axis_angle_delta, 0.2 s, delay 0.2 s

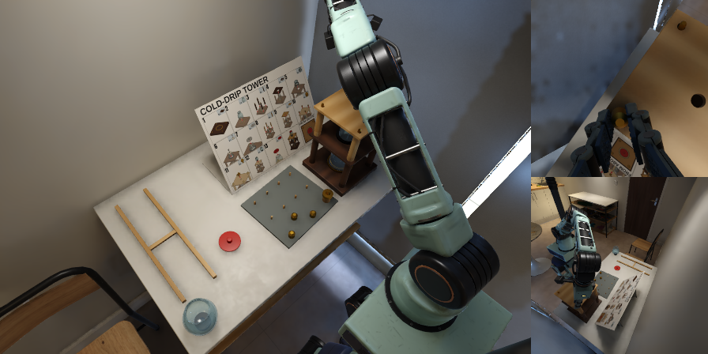R 526 -354 298, -23 -26 -94, -75 66 0, 18. Base. Camera 79 401 914, 45 -41 -80, -67 -75 1

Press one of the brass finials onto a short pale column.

position: -0.4 -0.7 0.1; rotation: 0.78 -0.63 0.00 17.5; gripper: 0.9
base: 0.0 0.0 0.0
